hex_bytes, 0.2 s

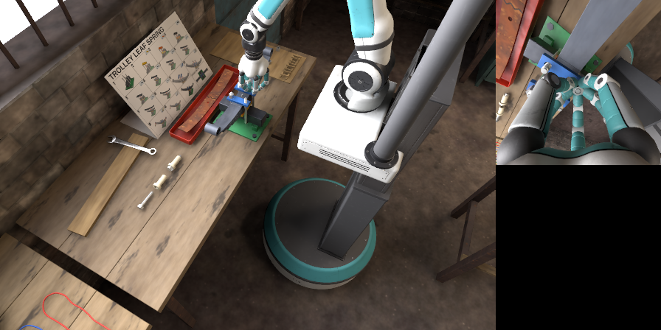R 17 900 905, 0 100 0, 71 0 -71, 13, tips 0 -14 145, 13 -5 145, 8 12 145, -9 12 145, -15 -5 145. Base. Camera 1923, 0 85 53, 100 0 0

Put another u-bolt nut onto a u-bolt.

80380B81B800800800FFF800800800800800800800800800800800800800800800800800800
